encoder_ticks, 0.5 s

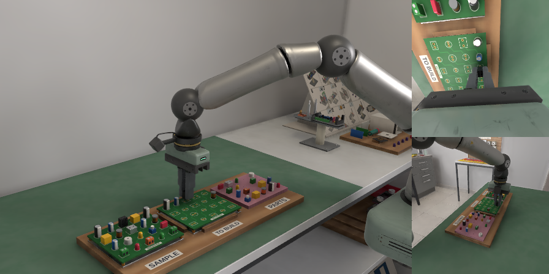R joints -47 50 10 65 -9 66 -33, 446 517 907, 0 0 -100, 100 0 0, 12. Torso joints 478. Camera -306 1200 1397, 67 -67 -32, -70 -72 3
1519,2618,2163,2783,1951,2798,1667,12,478

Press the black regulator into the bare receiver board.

1518,2626,2163,2788,1949,2787,1668,0,477
